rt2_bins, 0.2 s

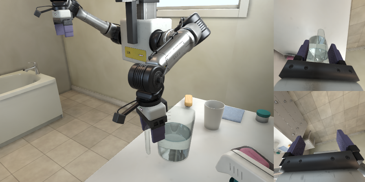R 517 -6 345, 0 0 -100, 0 -100 0, 94. L 541 614 112, -10 3 -99, -30 -95 0, 57. Camera 893 967 461, -59 -70 -40, -76 65 -3

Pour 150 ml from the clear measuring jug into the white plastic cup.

0 128 128 128 128 128 128 0 126 129 119 128 128 128 196
